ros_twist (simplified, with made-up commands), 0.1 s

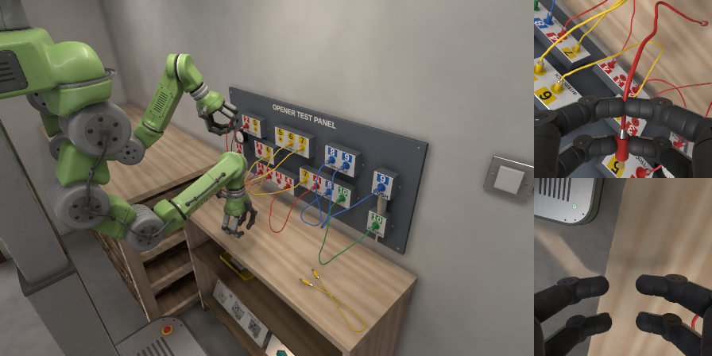R 405 -192 99, 0 0 -100, 96 27 0, 21, tips 18 -18 131, 18 18 131, -18 19 131, -18 -18 131. L 510 -41 390, 45 -22 -86, -53 71 -46, 0, tips 19 6 130, 18 -4 130, -18 -11 129, -18 11 129. Base. Camera -50 -914 805, 54 67 -51, 76 -65 -6

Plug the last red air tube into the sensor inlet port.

right_twist: {linear: {x: 0.000, y: 0.000, z: 0.000}, angular: {x: 0.00, y: 0.00, z: 0.00}}
right_gripper: {position: 0.021}
right_thumb: {thumb_x: 0.000, thumb_y: 0.000, thumb_z: 0.000}
right_index: {index_x: 0.000, index_y: 0.000, index_z: 0.000}
right_middle: {middle_x: 0.000, middle_y: 0.000, middle_z: 0.000}
right_ring: {ring_x: 0.000, ring_y: 0.000, ring_z: 0.000}
left_twist: {linear: {x: -0.016, y: -0.044, z: 0.196}, angular: {x: -0.24, y: -0.52, z: -0.15}}
left_gripper: {position: 0.000}
left_thumb: {thumb_x: 0.000, thumb_y: 0.000, thumb_z: 0.000}
left_index: {index_x: 0.000, index_y: 0.000, index_z: 0.000}
left_middle: {middle_x: 0.000, middle_y: 0.000, middle_z: 0.000}
left_ring: {ring_x: 0.000, ring_y: 0.000, ring_z: 0.000}
cmd_vel: {linear: {x: 0.000, y: 0.000}, angular: {z: 0.00}}
